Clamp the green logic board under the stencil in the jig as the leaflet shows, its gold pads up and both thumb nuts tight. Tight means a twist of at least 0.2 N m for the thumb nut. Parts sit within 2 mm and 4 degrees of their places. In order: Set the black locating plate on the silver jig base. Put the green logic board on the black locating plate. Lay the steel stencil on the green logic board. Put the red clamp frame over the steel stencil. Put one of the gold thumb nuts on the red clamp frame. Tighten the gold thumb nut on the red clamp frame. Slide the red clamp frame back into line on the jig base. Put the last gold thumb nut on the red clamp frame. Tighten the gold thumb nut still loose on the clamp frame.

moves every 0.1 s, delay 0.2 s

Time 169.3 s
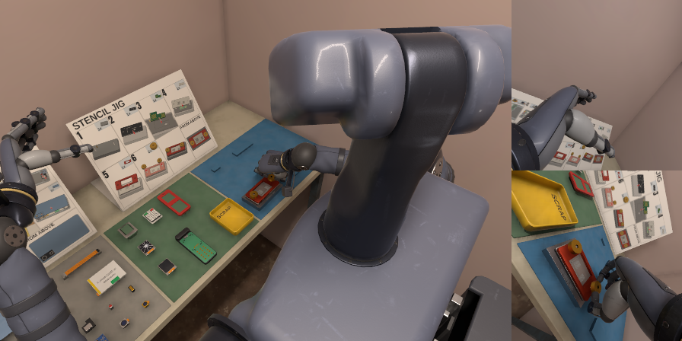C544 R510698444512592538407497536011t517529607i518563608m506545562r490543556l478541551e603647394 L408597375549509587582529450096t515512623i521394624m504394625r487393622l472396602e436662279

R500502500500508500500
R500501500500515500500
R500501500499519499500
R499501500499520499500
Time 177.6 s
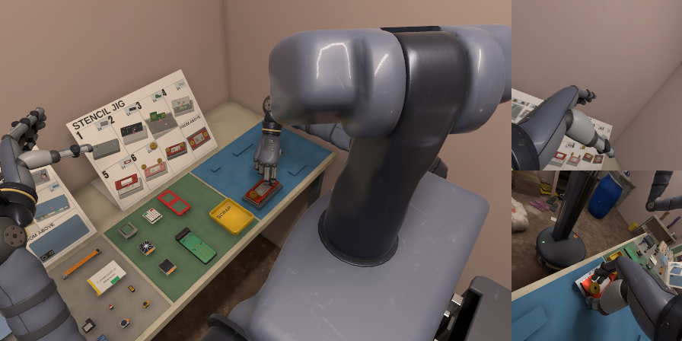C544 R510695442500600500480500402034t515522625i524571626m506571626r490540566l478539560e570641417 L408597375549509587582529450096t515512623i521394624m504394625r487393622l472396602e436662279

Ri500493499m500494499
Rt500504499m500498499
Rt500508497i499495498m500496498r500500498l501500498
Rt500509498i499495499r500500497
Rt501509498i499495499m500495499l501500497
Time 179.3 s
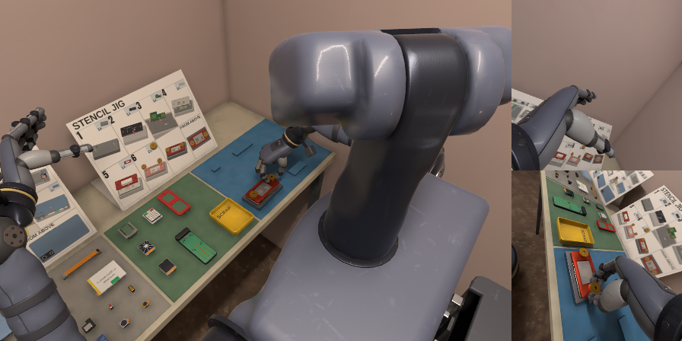C544 R511695442501600500400501495017t514531624i525563625m506564625r490541557l479541552e599638406 L408597375549509586582529450096t515512623i521394624m504394625r487393622l472396602e436662280

R500500500500551500500t503507498i499496499m501497498
R499500500500553500500t502506499i499496499e476544464
R500500500500554499500t502505499m500498499 L500500500
R500500500500554499500
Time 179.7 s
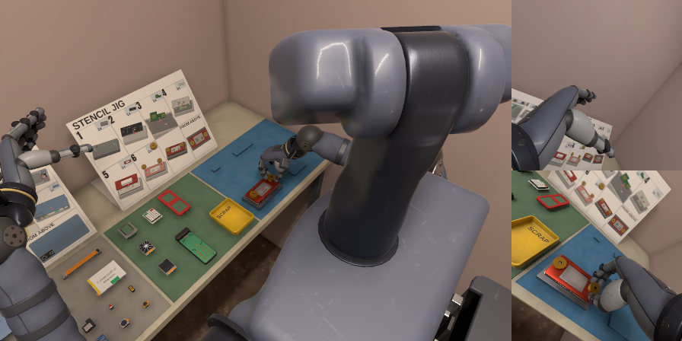C544 R510695442500600500424500565018t515531624i524563625m506564625r490542556l478542551e601652390 L408597375549509587582529450096t515512623i521394624m504394625r487393622l472396602e436662279

R500500500500551499500l500500501
R499499500500542499500t500504499i499497499
R499500500500523499500t500501500i500499500m501500500l501500500 L501500501
R500500500500503499500t500499500i500501500m500501500l500500499
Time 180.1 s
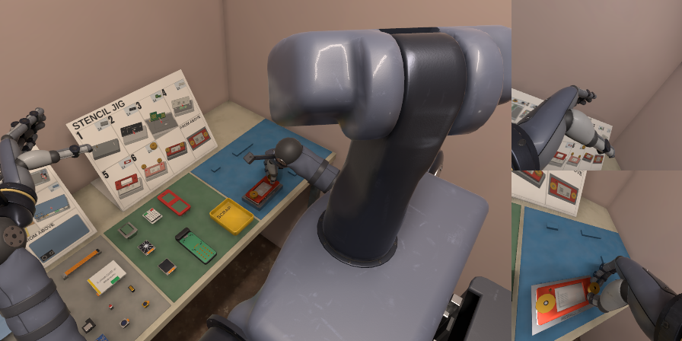C544 R510695442499600500484500599019t516530624i524563625m506564625r490542556l478542551e582669377 L408597375549509587582529450096t515512623i521394624m504394625r487393622l472396602e436662279

R500500500500489499500t500498500i500503500m500503500 L501499499
R500500500500480499500t500497500i500504500m500504500
R500500500500466500500t500496500i500506500m500505500l500500501
R500501499500453500500t500495500i500506500r500498504
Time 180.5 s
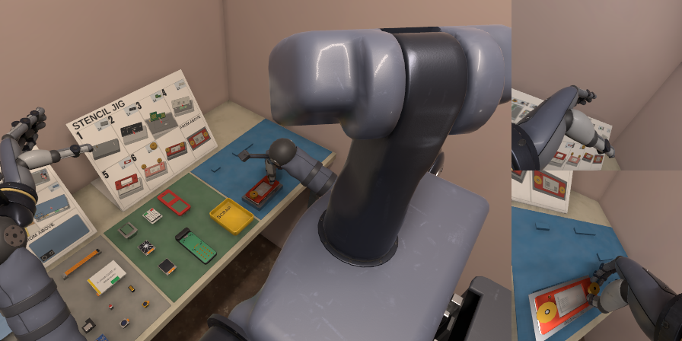C544 R510695442500600500493500600023t516528625i524565625m506566625r490543556l478542551e577671376 L408597375549509587582529450096t515512623i521394624m504394625r487393622l472396602e436662279

R501500499500449500500i500504500r500499504l501498505
R501499500499449501500m500501500r500499507l501499503
R501499500499449501500r500499505l501498505
R500500500500450501500r500499505l501499504
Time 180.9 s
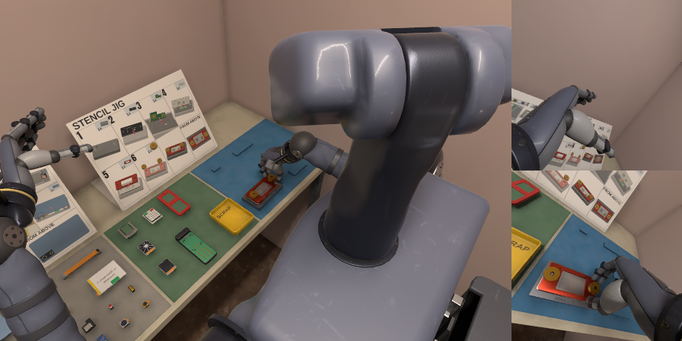C544 R510695442501600500431501572033t516523625i524571626m506570625r490541560l478540554e594660384 L409597375549509586582529450096t515512623i521394624m504394625r487393622l472396602e436662279

R500500501499452501500r500500502l500499504e501470531
R500499501499453501500r500500502l500500502
R500499501499451501500 L500500500
R500499501499450501500
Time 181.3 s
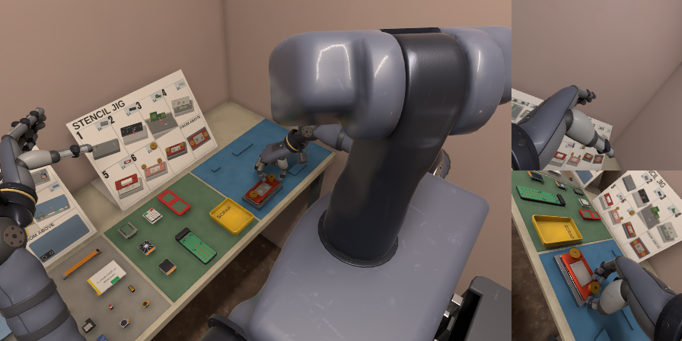C544 R511695442501600500401501514034t516522625i524572626m506571625r490540565l479539558e602642400 L408597375549509587582529450096t515512623i521394624m504394625r487393622l472396602e436662279

R499499500499449501500
R499500500500448500500t499503500i500497500m500498501
R499500500500448500500t499506500i500494500m500496501
R499499499499449500500m500495500
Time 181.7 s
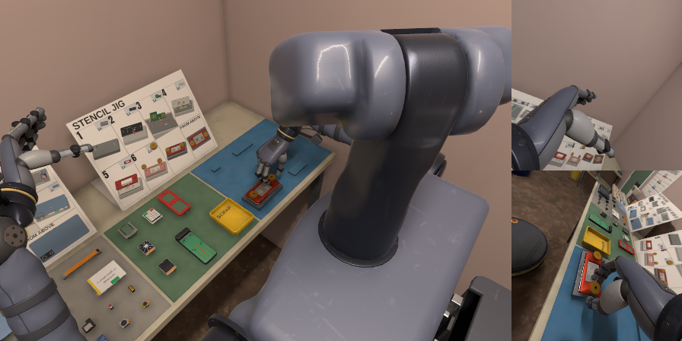C544 R511695442500600500418500442034t516522625i524572626m506571625r490540566l479539559e589641410 L409597375549509587582529450096t515512623i521394624m504394625r487393622l472396602e436662279

R499499499499464499500t500505500i500494500m500494500
R499499500500483499500t501505499i499497499m500497499r500500499
R501500500500501499500t501513496i499494498m500494497r500500497l500500498
R501500500500515500500i499494498l501500497
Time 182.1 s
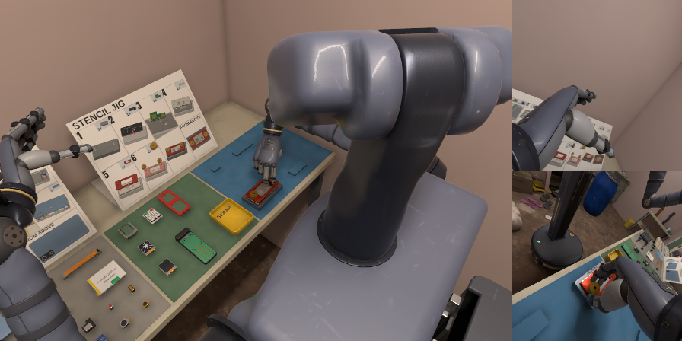C544 R510695442500600500477500403021t515529625i524565626m506565626r490540566l479539559e571641417 L408597375549509587582529450096t515512623i521394624m504394625r487393622l472396602e436662279

R501500499500531500500t501512496i499493498m500495498r500500497
R501500499500546500500t503514496i499492498m500493498r500500497l501501497
R501499499500553500500r500500497
R501499499500554500500t504515496i498491498r500500497l500501498
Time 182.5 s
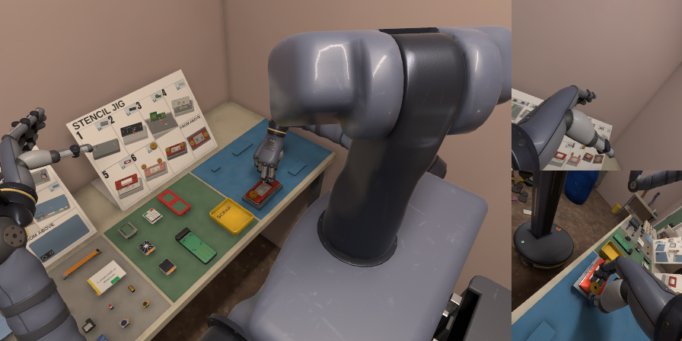C544 R510695443500600500446500416018t513531623i524564625m506564624r490540563l479539556e576642415 L408597375549509586582529450096t515512623i521394624m504394625r487393622l472396602e436662279

R501500499500554500500t504514496i498492498r500500497l500500498e543495477
R499499498500554501500t504512497i499493498m500494498l500500498e533506471
R499499498501552501500t503510497i499494498m500495498r500501497l500501498e518527461
R500500499501551500500t503509498m500497499e506535460
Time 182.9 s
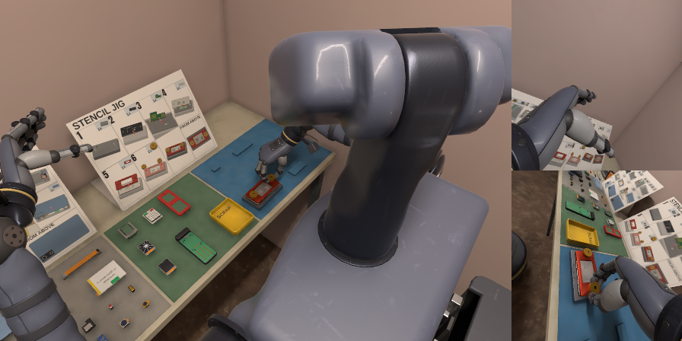C544 R511695442501600500402501482017t514532624i524564625m506563625r490540559l479540553e596640406 L408597375549509586582529450096t515512623i521394624m504394625r487393622l472396602e436662279

R500500499500551500500t503508498i499496499l500501499e495535462
R499499499500553500500t503507498r499501499l500501499
R499499499501554500500m500497499 L500500500
R499500500501555500500t502507498r500502499
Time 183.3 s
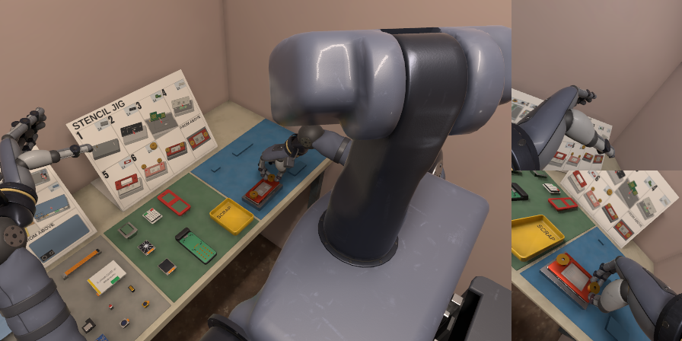C544 R511695442500600499417501556018t514531624i524565625m506563625r490541557l478541552e599653390 L408597375549509587582529450096t515512623i521394624m504394625r487393622l472396602e436662279

R499499500500553500500
R498499500500549499500
R498499500501534499500
R499499500501515499500t502509498
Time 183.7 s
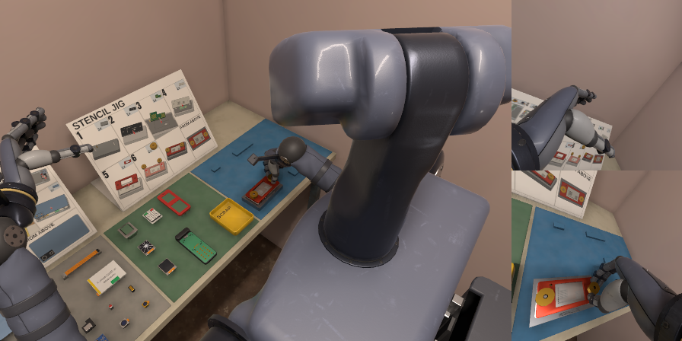C544 R511695442499600499484501599018t515530624i524564625m506563625r490543556l478542551e582670376 L408597375549509587582529450096t515512623i521394624m504394625r487393622l472396602e436662279

R499499500
hold
Rt503505499i500497499m500499500
R499499500500499500500t501502500i500499500
